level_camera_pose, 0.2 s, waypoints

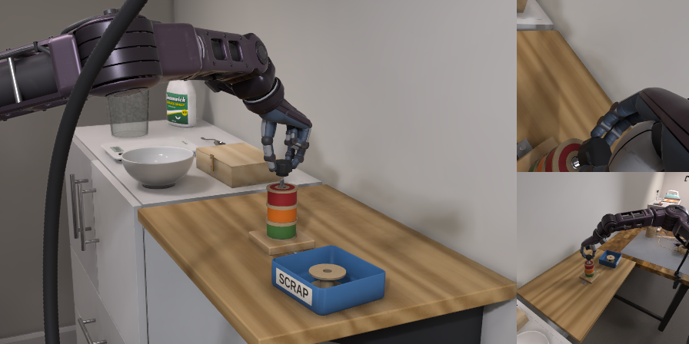R 40 298 1147, 0 100 0, 75 0 66, 25, tips 13 19 105, 20 57 105, 5 57 105, -8 35 48, -18 35 43. Base. Camera 439, 0 26 96, 100 0 0
R510574537500600500575500566025t500500500i500500500m500500500r500500500l500500500 B500500500

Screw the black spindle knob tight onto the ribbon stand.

R510575537500600500575500566010t500508498i499497499m500495498
